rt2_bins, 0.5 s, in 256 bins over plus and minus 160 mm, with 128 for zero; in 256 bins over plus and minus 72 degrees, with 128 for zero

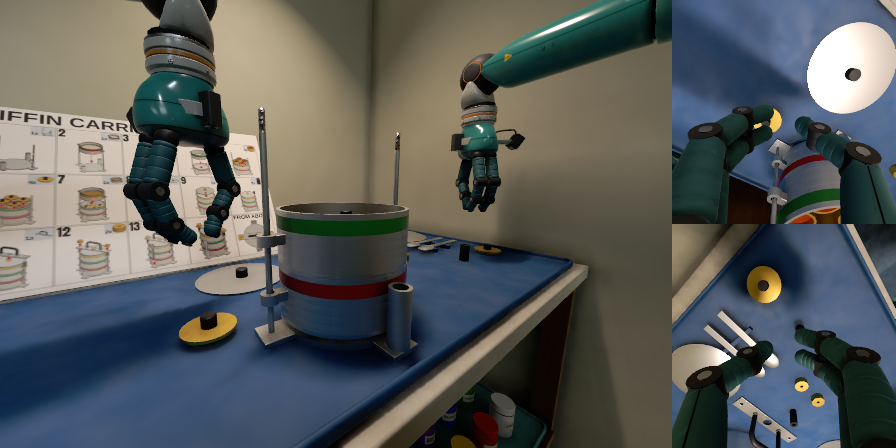R 543 -468 117, -1 0 -100, -92 40 1, 20, tips 0 -19 145, 12 18 147, -12 18 147. L 489 11 107, 1 0 -100, 70 -71 0, 20, tips 0 19 146, 12 -18 147, -12 -19 146. Base. Head -22 9. Camera 186 -34 152, 92 -36 -16, -37 -93 0

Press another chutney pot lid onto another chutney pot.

0 131 84 109 128 128 110 213 128 128 128 128 128 128 128 128 128 128 128 128 128 128 128 213 128 128 128 128 128 128 128 128 128 128 128 128 128 128
